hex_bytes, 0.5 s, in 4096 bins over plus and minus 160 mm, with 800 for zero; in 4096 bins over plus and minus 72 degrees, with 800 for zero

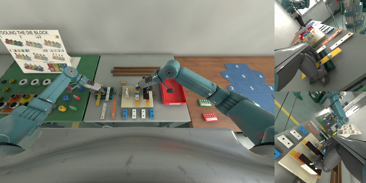R 45 509 278, 0 100 7, -100 0 0, 6, tips 18 32 106, 18 62 108, 6 44 65. L -269 597 293, 7 99 -14, -100 7 0, 6, tips 18 -31 106, 18 -61 107, 6 -43 71. Base. Head 0 62. Camera 610, 0 88 47, 100 0 0

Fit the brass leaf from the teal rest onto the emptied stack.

7380E88077FF81E801F8A8008008008008008008008008008367E566D800800800FFF8008008007FC8168028007FF7CE800800800800800
